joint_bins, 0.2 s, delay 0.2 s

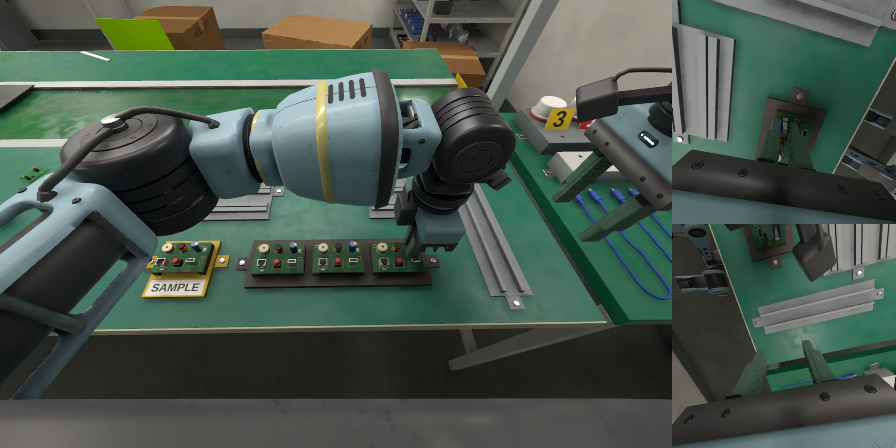R joints 148 66 -92 124 -73 100 -32, 423 -302 155, 1 0 -100, 100 1 1, 50. L joints 123 -8 -86 82 86 -93 1, 447 -129 38, 0 0 -100, -100 -2 0, 11. Torso joints 258. Base. Head 0 54. Camera 231 0 398, 58 0 -81, 0 -100 0

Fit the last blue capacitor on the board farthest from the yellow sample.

128 128 128 128 128 128 128 116 131 128 131 128 131 125 128 61 128 128 128 128 128 128
